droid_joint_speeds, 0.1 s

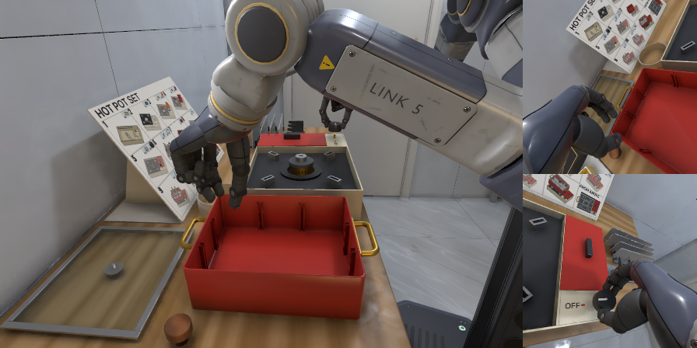R joints 63 36 -102 131 3 -100 60, 376 -147 127, 1 0 -100, 98 -18 1, 29, tips 14 25 124, 24 69 125, 6 68 125, -10 43 56, -22 42 51. L joints 102 58 -69 106 76 -81 -22, 383 431 192, 0 0 -100, -97 26 0, 24, tips 15 -27 124, 24 -66 125, 7 -66 125, -10 -40 66, -21 -39 60. Torso joints 608. Base. Camera 161 735 399, 42 -80 -43, -89 -45 -5

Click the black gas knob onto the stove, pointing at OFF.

[0.20, 0.00, -0.32, -0.11, -0.11, 0.22, 0.09, 0.85, 0.000, 0.000, 0.000, 0.000, 0.000, 0.000, 0.000, 0.000, 0.000, 0.000, 0.000, 0.000, 0.000, 0.000, 0.000, 0.00, 0.00, 0.00, 0.00, 0.00, 0.00, 0.00, 0.75, 0.000, 0.000, 0.000, 0.000, 0.000, 0.000, 0.000, 0.000, 0.000, 0.000, 0.000, 0.000, 0.000, 0.000, 0.000, 0.000, 0.000, 0.000, 0.00]
